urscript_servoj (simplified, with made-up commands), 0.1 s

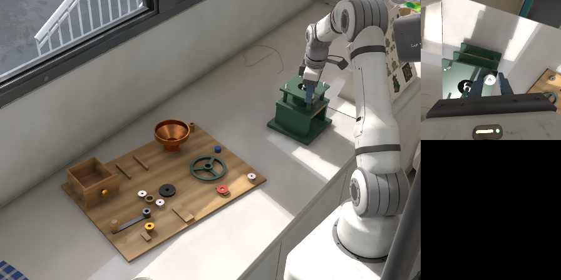R joints 41 40 90 0 49 -65, 510 -390 178, 1 -1 -100, -41 91 -1, 34. Torso joints 536. Base. Camera -281 953 1233, 52 -57 -64, -73 -69 2
servoj([0.7138, 0.6929, 1.5762, -0.0031, 0.8586, -1.1341])
rq_move(177)
set_torso([0.536])
set_base([0.000, 0.000, 0.0000])

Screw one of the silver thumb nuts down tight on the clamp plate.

servoj([0.7149, 0.6938, 1.5764, -0.0038, 0.8536, -1.6319])
rq_move(179)
